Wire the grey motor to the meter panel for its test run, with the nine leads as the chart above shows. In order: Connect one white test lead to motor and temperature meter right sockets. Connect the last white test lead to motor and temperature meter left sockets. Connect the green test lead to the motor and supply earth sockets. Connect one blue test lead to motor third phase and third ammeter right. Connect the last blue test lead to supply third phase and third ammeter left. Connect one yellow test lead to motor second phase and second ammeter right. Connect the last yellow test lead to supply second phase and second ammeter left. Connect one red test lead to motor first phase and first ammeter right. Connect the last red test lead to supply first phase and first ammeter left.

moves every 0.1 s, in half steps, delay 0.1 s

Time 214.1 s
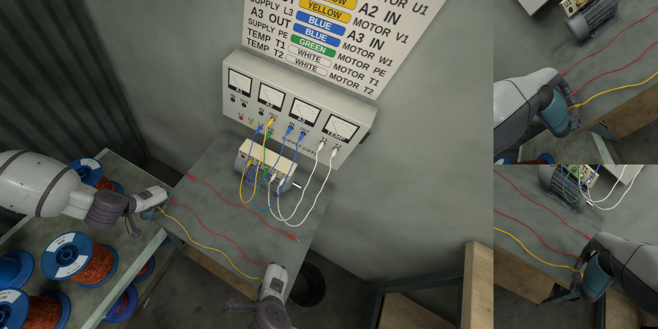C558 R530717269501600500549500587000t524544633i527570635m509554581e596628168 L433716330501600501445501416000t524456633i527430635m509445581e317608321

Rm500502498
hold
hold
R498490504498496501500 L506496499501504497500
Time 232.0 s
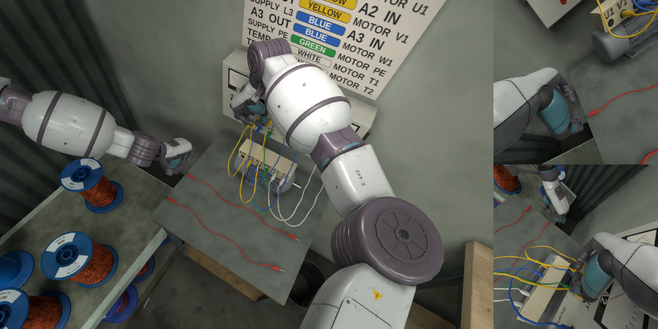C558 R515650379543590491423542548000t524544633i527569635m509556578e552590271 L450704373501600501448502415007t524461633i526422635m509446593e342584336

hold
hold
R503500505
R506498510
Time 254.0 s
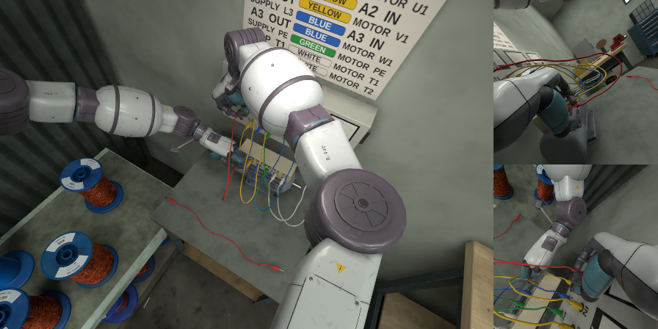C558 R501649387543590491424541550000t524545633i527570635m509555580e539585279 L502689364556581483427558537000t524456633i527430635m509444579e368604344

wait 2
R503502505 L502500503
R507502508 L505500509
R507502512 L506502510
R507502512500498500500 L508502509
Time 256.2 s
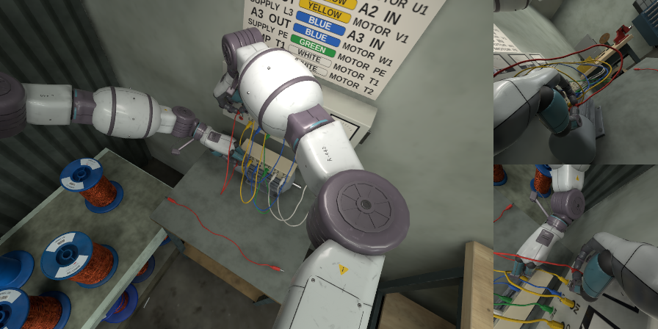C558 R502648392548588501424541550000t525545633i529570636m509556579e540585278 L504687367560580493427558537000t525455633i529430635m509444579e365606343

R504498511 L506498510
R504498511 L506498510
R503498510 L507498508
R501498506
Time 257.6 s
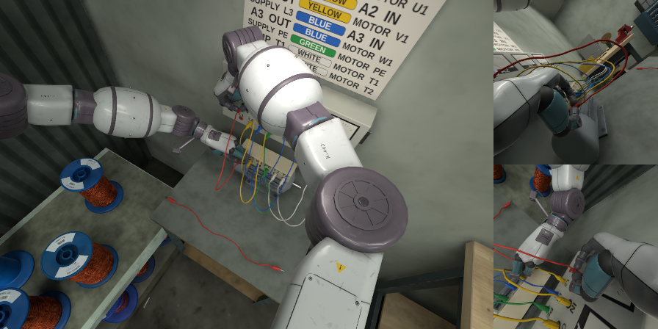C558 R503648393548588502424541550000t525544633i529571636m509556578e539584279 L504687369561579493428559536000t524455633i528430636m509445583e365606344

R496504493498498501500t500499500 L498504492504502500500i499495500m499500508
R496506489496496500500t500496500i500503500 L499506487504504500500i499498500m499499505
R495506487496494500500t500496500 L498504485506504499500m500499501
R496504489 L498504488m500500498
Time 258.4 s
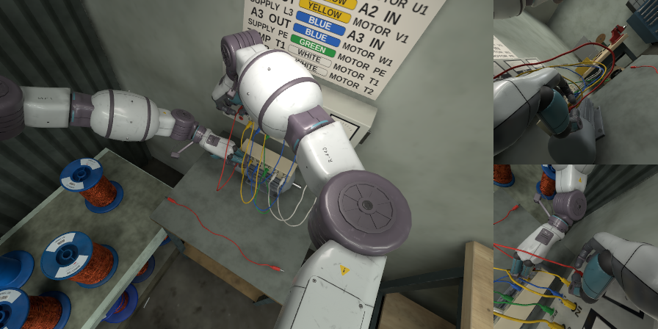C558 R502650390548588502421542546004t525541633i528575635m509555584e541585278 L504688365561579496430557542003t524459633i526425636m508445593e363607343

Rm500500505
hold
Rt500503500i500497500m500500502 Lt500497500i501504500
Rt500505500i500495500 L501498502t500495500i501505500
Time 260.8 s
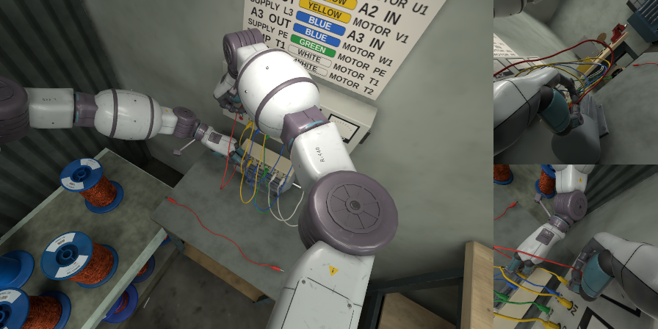C558 R503650393548588503421542546000t528546632i528567634m509555579e538587280 L505688368562579496430557542000t529452631i534433635m509445579e366608344

hold
R512508516 L508502514
R510506513 L506502510
R507504508 L502500503
R504502502 L499500498
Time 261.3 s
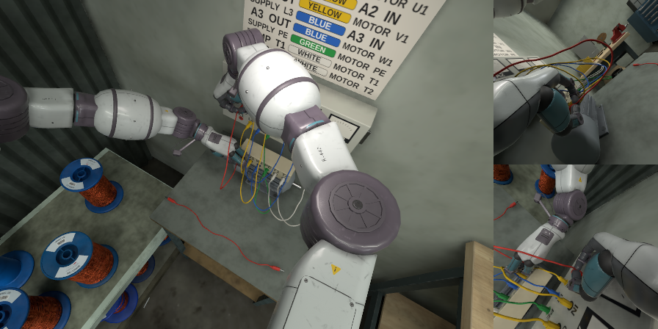C558 R503650393548588503421542546000t527546632i528567634m509555579e538586279 L505688368562579496430557542000t528452632i534433635m509445578e366608343

R502500499 L500500496
R500500496 L498498492
hold
R499498498
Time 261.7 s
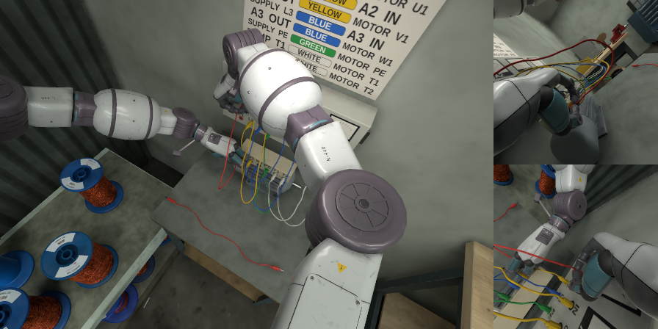C558 R503650392548588502422542546000t526547632i528567635m509555579e540586279 L505688367562579496430557542000t527452632i534434635m509445578e364608343

hold
hold
hold
hold
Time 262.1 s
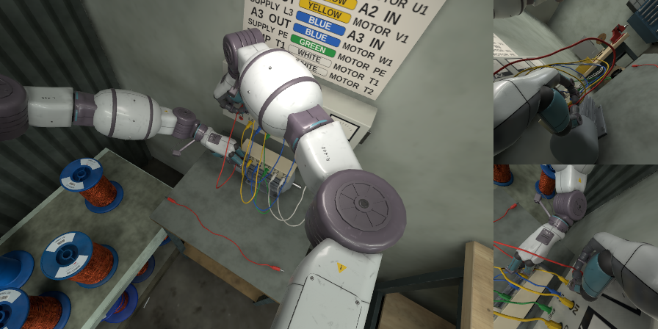C558 R503650392548588502422542546000t525547632i528567635m509555579e540586279 L505688367561579495430557542000t527452632i533434635m509445578e364608343

R496500498
R495500496e498492501
hold
hold
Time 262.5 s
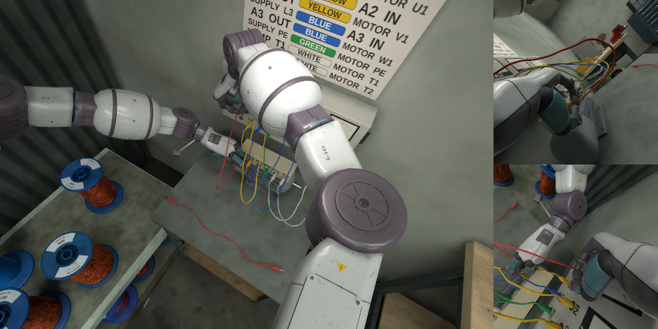C558 R503650392548588502422542546000t525547632i528567635m509555579e540585279 L505688367561579495430557542000t527452632i533434635m509445578e364608343

hold
R496498498t502515493i503487492
R497498499t501510495i502492494m500500503 L499496498t499492496i496508495m500500503
Rt500500499i500502498m500498508 Lt498502500i495498499m500500507
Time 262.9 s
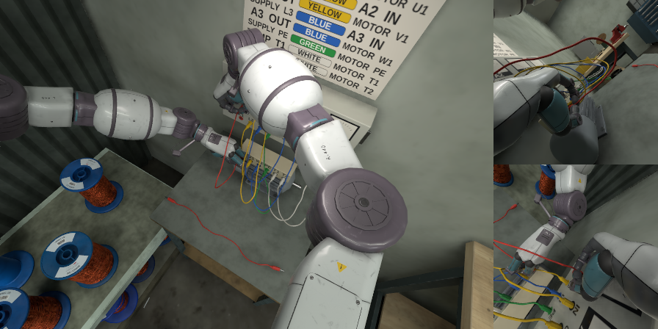C558 R503650392547588502422541546000t525547633i528567635m509555579e540585279 L505688367561579495430557542000t526452632i533433635m509445579e364608343

Rt499493501i499509500m500500510 Lt498509502i495491500m500501513
R496498498t499491502i499510501m499501509 L497496499t499509502i497489500m500502510
R496496498t499492501i499508501m499500507 L496496500t499508502m500500507
R495490499t500497500i500503500 L492492498t500503500i499497500
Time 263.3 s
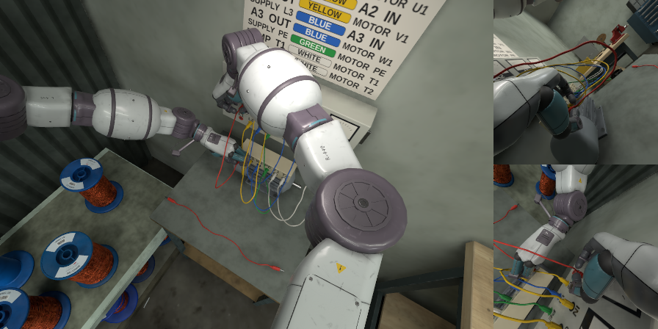C558 R502649391548588502421542546006t524540634i527577635m508555590e539585279 L504687367562579496430557542005t524460633i527423635m509446591e364607343

R489480497 L486484499
R483462498i500499500 L474470503t500499499
R479448500 L464458509t500499500
R479432507 L456448520
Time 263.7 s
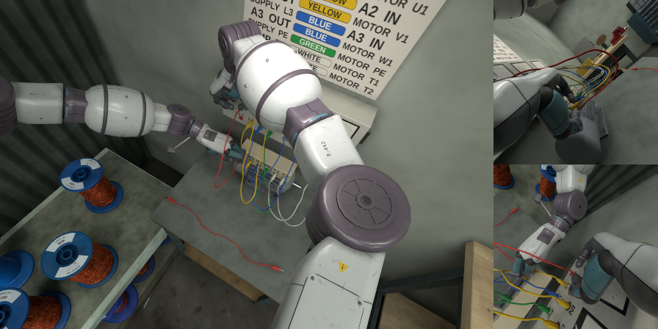C558 R499643391548588502421542546008t524538633i527578635m508554593e539582279 L500683367562579496430557542008t524462633i526422635m509446593e360605343

R481426511e469458511 L452444529e467456494
R486434512499500498500 L460452527
R490450510 L471464521
R492474507 L485482513
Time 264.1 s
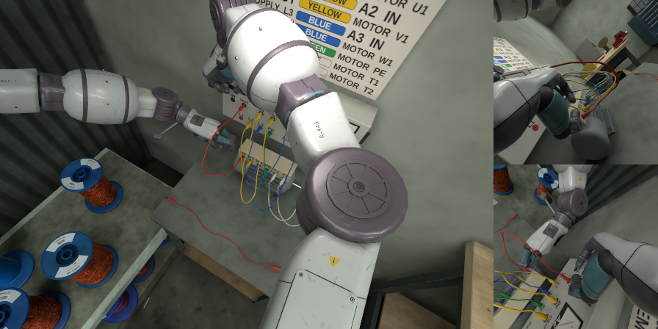C558 R495629393548588502422542546007t524538633i527578635m508554593e533575280 L491672372562579496430557542007t524461633i526422635m509446593e353596341

R498486504 L495486507
hold
hold
R500498500 L500500500
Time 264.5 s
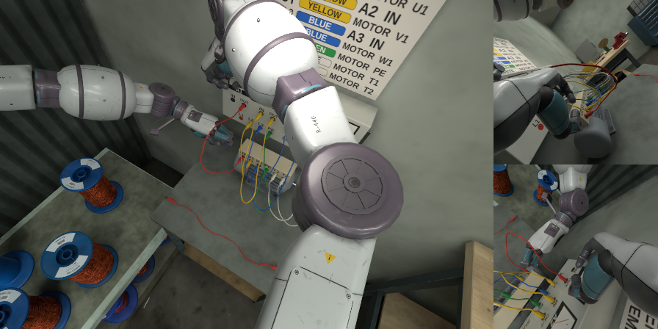C558 R495626394548588502422542546007t524538633i527578635m508554593e531573281 L489670374561579496430557542007t524461633i526422635m509446593e351595340

hold
hold
hold
R501502502
hold
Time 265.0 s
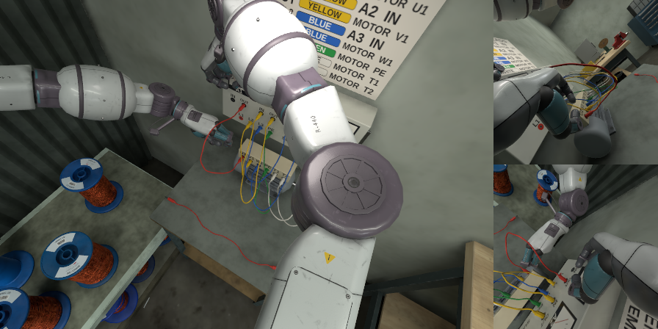C558 R495626394548588502422542546007t524538633i527578635m508554593e531573281 L489670374561579496430557542007t524461633i526422635m509446593e351595340

R501502502
hold
R500500500
hold
R500500493 L495502499498498501500
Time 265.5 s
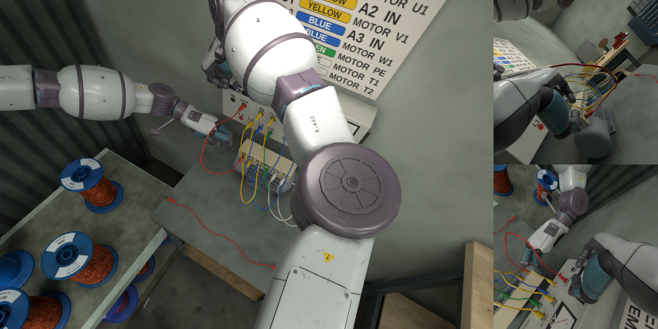C558 R495626394548588502422542546007t524538633i527578635m508554593e531573281 L489670374561579496430557542007t524461633i526422635m509446593e351595340

R503504482501502502500 L484504496499494503500
R509506463502506503500 L469506490496488505500
R515510441502510503500 L454510485495482507500
R523512423505514504500e587488446 L442516483494476510500
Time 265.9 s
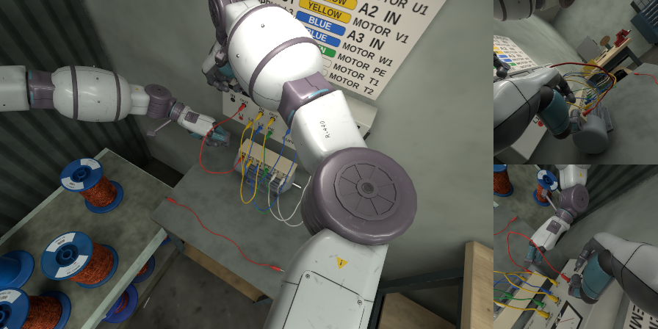C558 R496627390547588501422541547007t524538633i527578635m508554593e537573278 L486671373560580497427557538007t524461633i526422635m509446593e347594339

R532514410504518507500e597488431 L434518480491470512500
R545512405505522509500e599494423 L435520482489466513500
R557512410505526509500e595498416 L443520484489466513500
R566510414506528510500e590500412 L448522486489468513500
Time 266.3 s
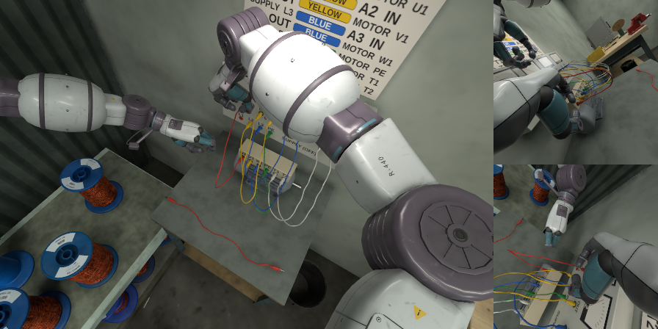C558 R502630372544590499428536559007t524538633i527578635m508554593e557571264 L472675369553585504416552517007t524461633i526422635m509446593e332591332

R571508415504528511500e585502408 L452522488489468513500
R573508414504528511500e579504404 L452522488489466513500
R571506415506530510500 L450520489492466514500
R571506415505530509500 L450518489492466514500
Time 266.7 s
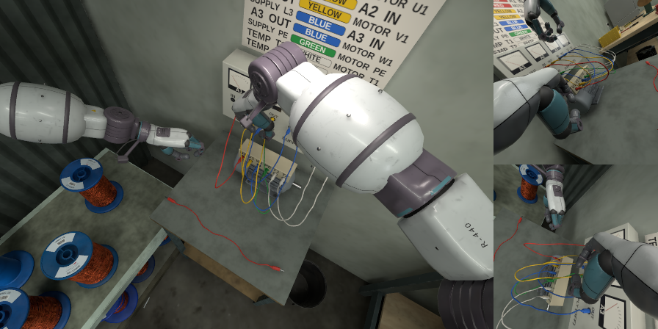C558 R517632353537593495439528574007t524538633i527578635m508554593e576571244 L461680367543590509411544490007t524461633i526422635m509446593e322588326

R571508415505528509500e559510397 L451522487490466515500
R572508417505528509500e555508390 L454522487490468515500
R572508417506528510500e548512390 L459522484490468515500
R570508416506528510500e542518388 L465526479490466515500e480506486
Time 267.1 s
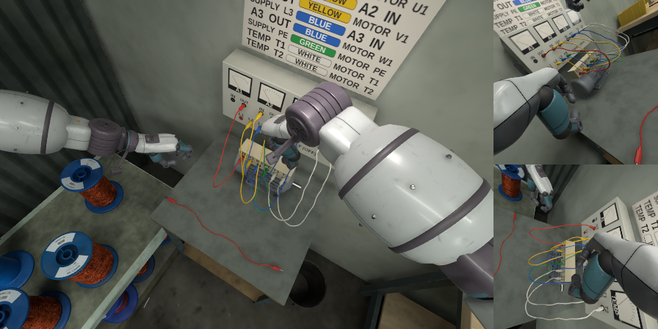C558 R532633335530595493456520587007t524538633i527578635m508554593e590573221 L449684364532594512413534465007t524461633i526422635m509446593e316584321

R570506416505528509500e535518388 L471526473490466515500e478530485
R563514416505528509500e529522389 L475528468490466515500e482536489
R552526417505528509500e522526393 L478528466490468515500e490538494
R536540422505526509500e516530403 L482528464490468515500e499542498
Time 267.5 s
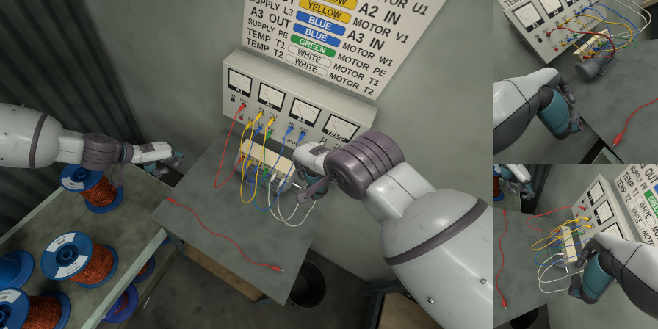C558 R546636316521598493474512596007t524538633i527578635m508554593e598578196 L442690359519598510422522441007t524461633i526422635m509446593e312588318

R520554426504526507500e511532415 L485528465489466513500e504540502
R505570428504524507500e507536424 L483530466491468512500e510536506
R495578431506524506500e503538429 L482530469492470514500e517526513
R490582430507524508500e500538431 L486528471493474511500
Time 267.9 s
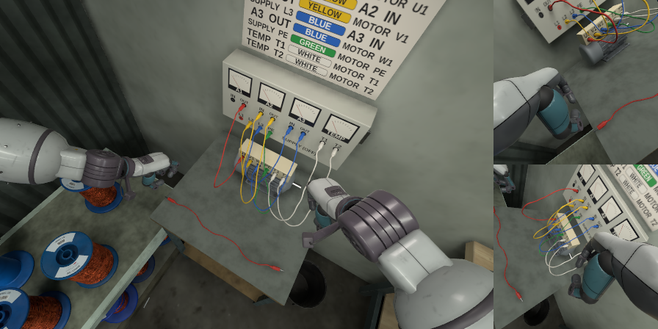C558 R551647300514599494493507599007t524538633i527578635m508554593e601585176 L437697351508600505438509422007t524461633i526422635m509446593e312597318

R490582430505524509500 L490524478493478508500
R490584434504522507500 L494518485495486507500
R489586444506520506500 L498516492499494505500
R488586459506518506500 L499510498
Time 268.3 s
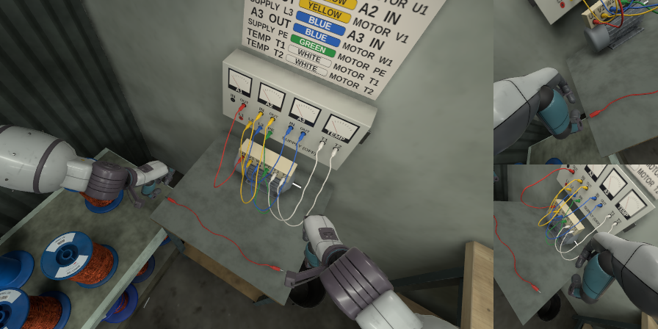C558 R549665285507600496511503599007t524538633i527578635m508554593e600594162 L435702346501600501451501413007t524461633i526422635m509446593e315599321

R490586474503516505500e499530489
R489586488502512503500e500528509 L501502502
R490588499502510503500e499534523 L501502502
R491584505504510502500e501532527
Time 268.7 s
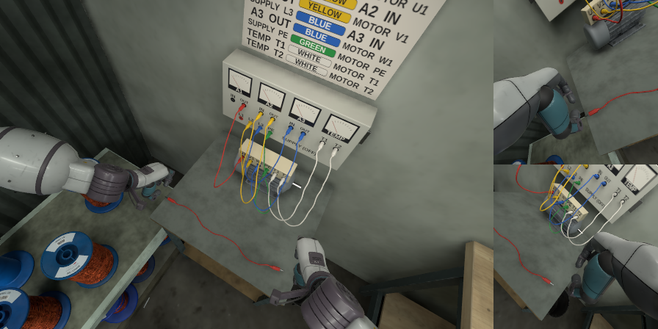C558 R547684278503600498522501597007t524538633i527578635m508554593e600601159 L434703345500600501452501412007t524461633i526422635m509446593e316600322

R491576505504508502500
R493560504503506501500
R496544500
R498528501500502500500
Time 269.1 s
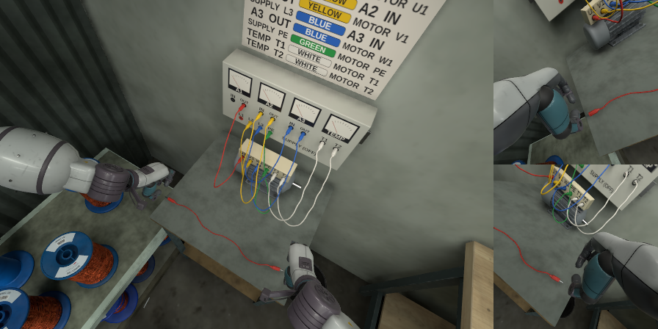C558 R545701279501600500529500596007t524538633i527578635m508554593e600608164 L435703346500600501452501412007t524461633i526422635m509446593e316600322

R500514500
R500506500
hold
hold
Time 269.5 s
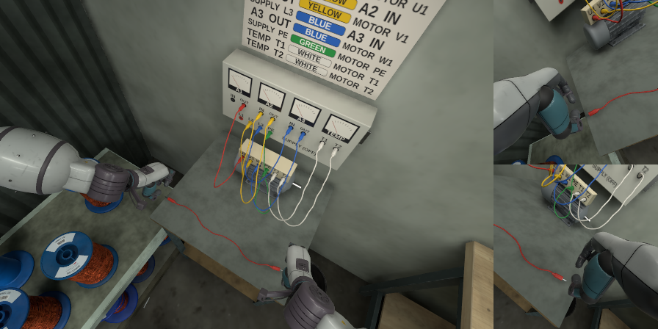C558 R545705279501600500529500596007t524538633i527578635m508554593e600610165 L435703346500600501452501412007t524461633i526422635m509446593e316600322

hold
R492514502 L505514497
R484530504501500502500 L514532492
R476550507 L523552487
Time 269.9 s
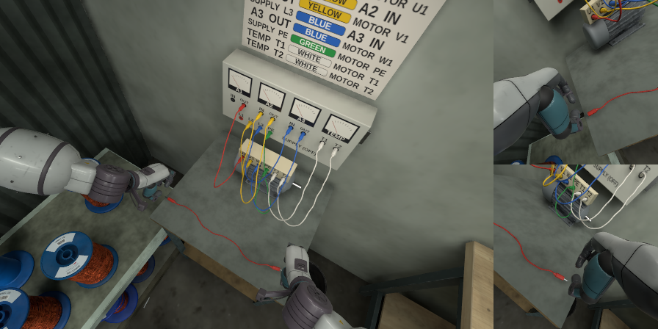C558 R543707280501600500529500596007t524538633i527578635m508554593e600611166 L435705345500600501452501412007t524461633i526422635m509446593e317600322

R472562511e496534541 L527560487e546526529
R477560508e496532537 L521560488
R487548505e495526524 L514550492
R493534499 L504534495
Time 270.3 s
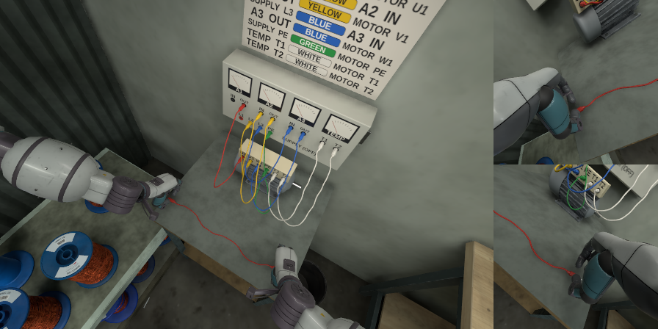C558 R539719282500600500529500596007t524538633i527578635m508554593e599618174 L440718343500600501452501412007t524461633i526422635m509446593e326606328

R496520498 L501520497
R500510500 L500512500
R500506500 L500506500
Li500500501
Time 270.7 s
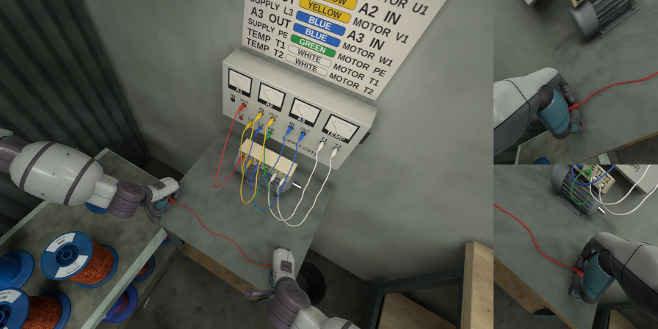C558 R538723281501600501529499596007t524538633i527577635m508554593e598621175 L441722342500600501452501412007t524461633i526422635m509446593e328609329

L500502500
Rt500501500
Ri499501501
Ri500499501 Lt500499500i500501501
R501502502t500504500i500496501 L501504502t500495500i500504501
Rt500505500 L501504502498500501500
R503504501i501495500 L501504502t500496500i500505501
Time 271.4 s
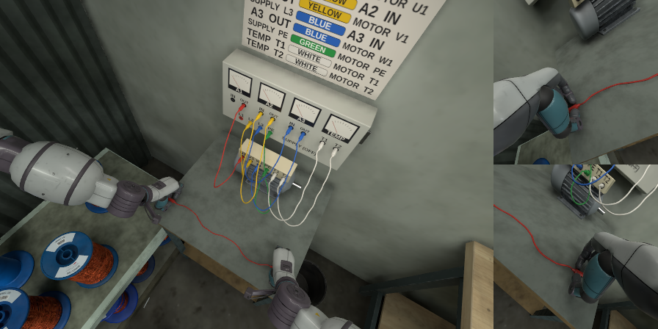C558 R538723282500600501529499596003t524541633i527575635m508554593e598621175 L441722342501600501452501412002t524458633i527425635m509446593e328609329

Rt500503500i501495500 Lt500497500i500504501
Rt500499500 Lt500502500i500504501
Rt500499499i499500500 Lt500500499i500500499m500500499
Rt500502498i500499499m501500497 Lt501497498i501502499m500500497
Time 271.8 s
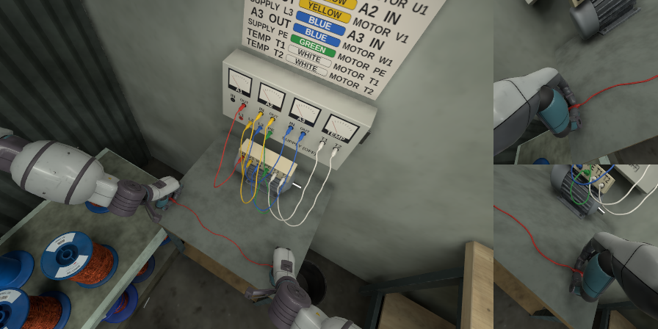C558 R538723282500600501529499596000t524543633i527571635m508554593e598621175 L441722343500600501452501412000t524458634i527429635m509446593e328609329

Rt500505497i500497498m501499496 Lt501494497i501503498m500501496
Rm500500496 Lm500500496
Rt501505499i501496499m500500496 Li500504499m500500496
R500500500t501504499m500500496 L500500500m500500496
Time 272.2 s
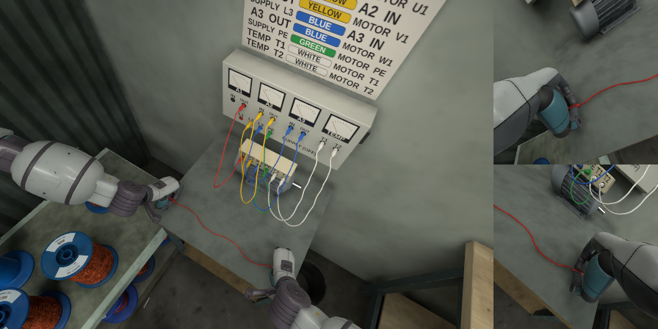C558 R538723282500600501529499596000t524544632i527571634m509554589e598621175 L441722343500600501452501412000t524456632i528429634m509446589e328609329

R500498500m500500496 L500498500m500500496
R500492500t501504499m500500496 L500494500t501495499m500500496
R500484500m500500496 L500486500t501495498i501504498m500500496
R498476501i500495498m500500496 L502476499
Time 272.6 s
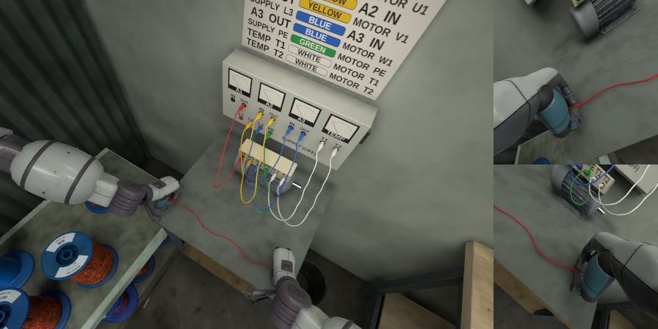C558 R538722282500600500529499596000t524544633i528571635m509554583e598620175 L441721343500600501452501412000t524456633i527429635m509446583e328609329

R497472502 L503472498i501505498m500500497
R494476501t501505498m500501498 L504474495
R494482501 L505482497m500499498e501488502
R497490502i501495498m500502499 L504490500e504492502
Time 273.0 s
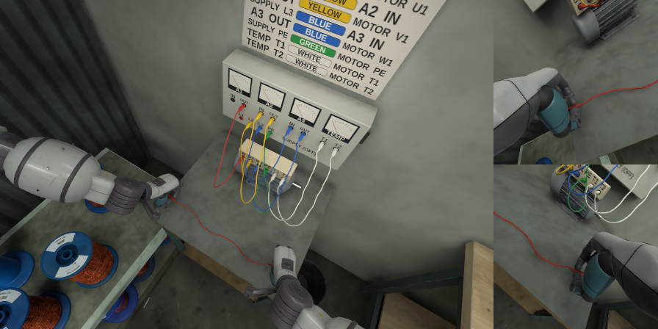C558 R537717282500600500529499596000t524544633i527570635m509554580e598618174 L442716342500600501452501412000t524456633i527430635m509446580e327607328

Le501496502
hold
hold
hold
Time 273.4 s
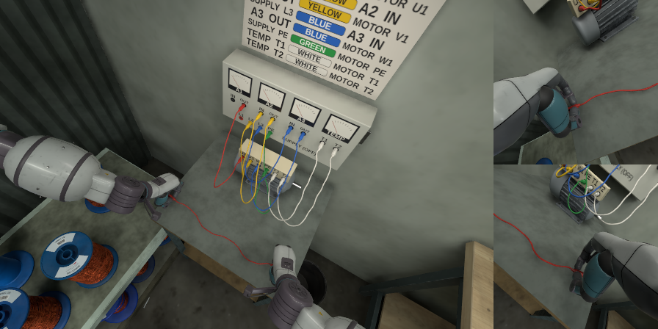C558 R537716282500600500529499596000t524544633i527570635m509556579e599618174 L442715342500600501452501412000t524456633i527430635m509445579e327606329

Le493512495
Le486526487
Le482530485
Le482528485
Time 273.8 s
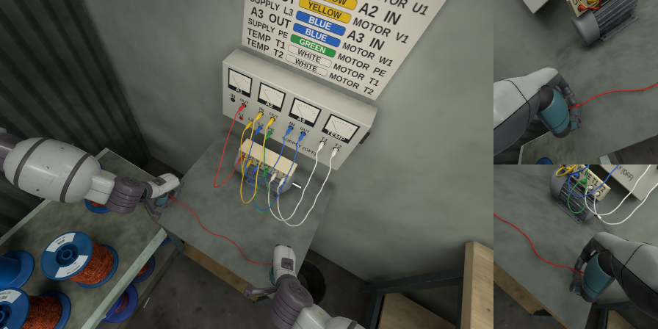C558 R537716282500600500529499596000t524544633i527570635m509556579e599618174 L442715342500600500452500412000t524456633i527430635m509445579e326608328

Le485530486
Le485528486
Le487526485
Le487528485
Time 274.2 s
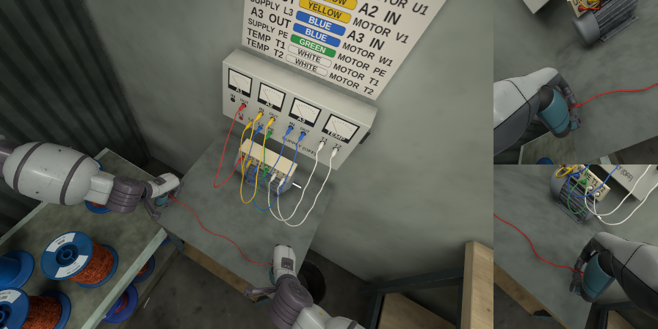C558 R537716282500600500529500596000t524544633i527570635m509556579e599618174 L442715342500600500452500412000t524456633i527430635m509445579e323614325

Le487526485
Le489528485
L503498501e489526485
Le489526485
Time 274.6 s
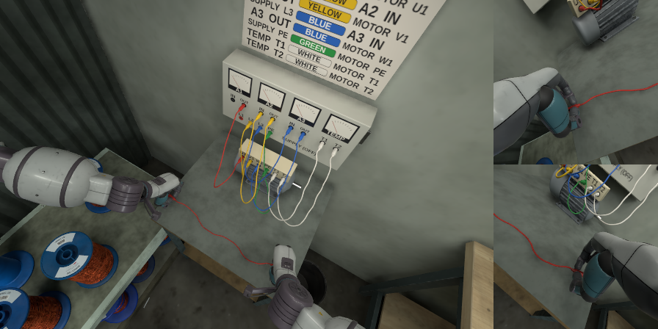C558 R537716282500600500529499596000t524544633i527570635m509556579e599618174 L442715342500600500452500412000t524456633i527430635m509445579e320620321

L500500500502500499500e488526484
Le490526483
Le491526484
L502500499e491526484
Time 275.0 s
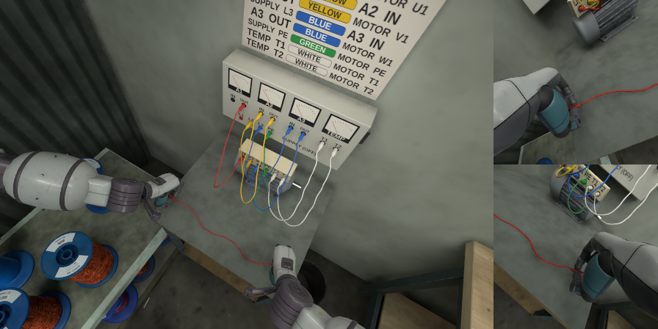C558 R537716282500600500529499596000t524544633i527570635m509556579e599618174 L442715342500600501452501412000t524456633i527430635m509445579e318626318

Le493528483
Le493526483
Le493526483
Le493528483
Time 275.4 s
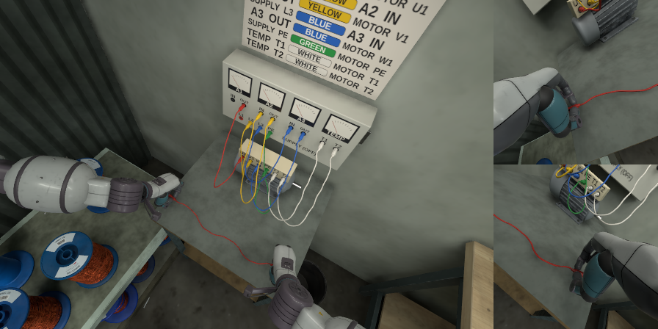C558 R537716282500600500529500596000t524544633i527570635m509556579e599618174 L442715342500600501452501412000t524456633i527430635m509445579e316632314

R500496500 L503498501501502497500e493522483
R499490503499498498500 L503496498501504495500e493510488
R497476506497492499500 L508488498502506492500
R492462507496488498500e504472511 L511484496505510488500
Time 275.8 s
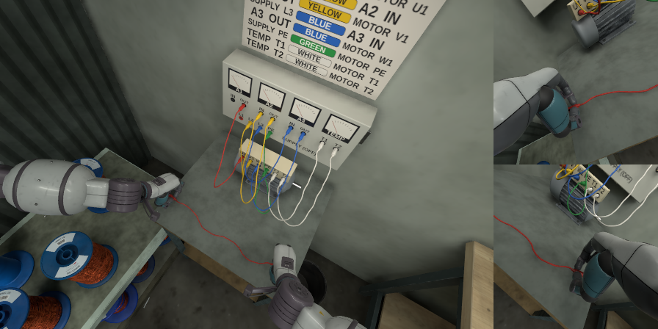C558 R537714283501600500528500596000t524544633i527570635m509556579e599617175 L443714342502600501450502413000t524456633i527430635m509445579e315636311

R490444510495484496500 L518476495508516482500
R486432512493478495500 L521472493507520475500
R486422515493474495500 L523468492507522473500
R484418516492474493500e506446522 L527464491510522469500
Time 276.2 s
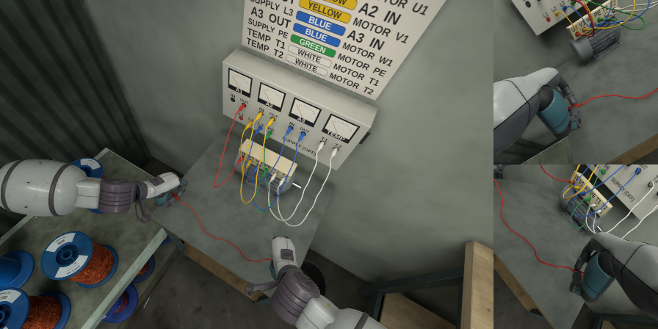C558 R535701285504600496514503599000t524544633i527570635m509556579e600610177 L448709341517598505441514420000t524456633i527430635m509445579e311633309

R484418516492474493500e503444526 L528464493510524469500
R485416518492474493500e502446524 L528466493508524470500
R485416518490474494500e502446524 L527466494508524470500
R484418516490474494500e500446528 L527468494510524469500
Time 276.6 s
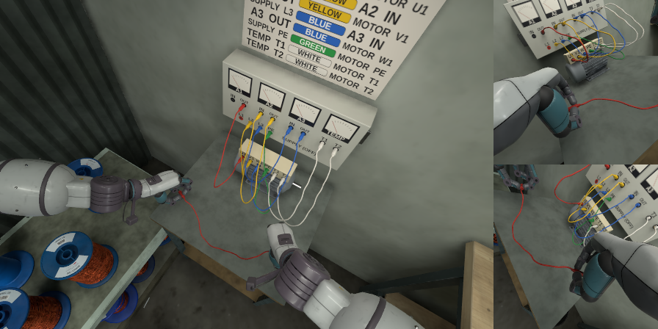C558 R531683288511599493495508600000t524544633i527570635m509556579e601599181 L455701339538592508433533434000t524456633i527430635m509445579e306629306

R484418516492474493500e497448527 L528466496510524469500
R485418518490474494500e497450527 L529466498507524468500
R483422523491474496500e493450536 L529464502507524468500
R480430534491474496500e492452546 L529466514508524470500
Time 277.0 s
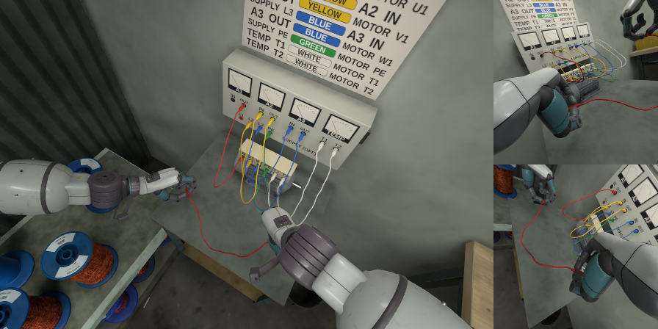C558 R528665291517598489476515596000t524544633i527570635m509556579e600588186 L462692338559581505432553449000t524456633i527430635m509445579e304632302

R480438546492474493500e486458563 L525466532511524471500
R476446560492474493500e480460578 L520464551510524469500
R473460570490474494500e478466586 L516468565508524470500
R474464579492474493500e472468592 L518462575508524470500e552578498
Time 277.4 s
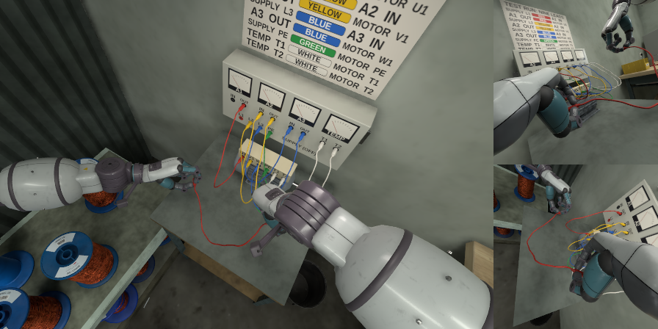C558 R523653302524596487458522588000t524544633i527570635m509556579e597579199 L467684345575567499437570466000t524456633i527430635m509445579e306645297

R473468582492474493500e467472592 L518462580508522470500e565574509
R471468583493474495500e464476590 L519464581508522470500
R471466583494476494500t502505499i501495497 L520460583510524469500
R472468580494476494500 L519462581511524471500
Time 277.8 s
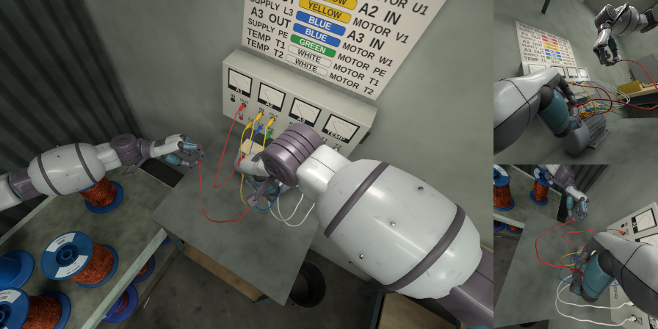C558 R518645320531594487443529576000t524544633i527570635m509556579e590572219 L471675362586549488450584482000t524456633i527430635m509445579e319660299

R472470580494474494500 L521464578509522472500
R476470583494474494500 L527466575508522474500
R481470587494476494500e444484580 L535472565508522474500
R487470590494480494500 L549478553508518477500
